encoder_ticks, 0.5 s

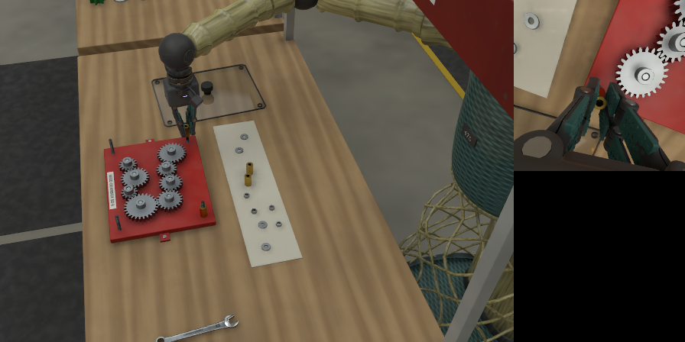R joints 85 50 97 90 87 93 -58, 823 -319 75, -1 1 -100, 99 12 -1, 12. Torso joints 624. Base. Camera 904 879 1090, -16 -69 -71, -98 22 0
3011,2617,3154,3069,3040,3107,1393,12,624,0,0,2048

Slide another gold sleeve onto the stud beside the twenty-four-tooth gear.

3005,2618,3149,3071,3036,3097,1393,10,624,0,0,2048
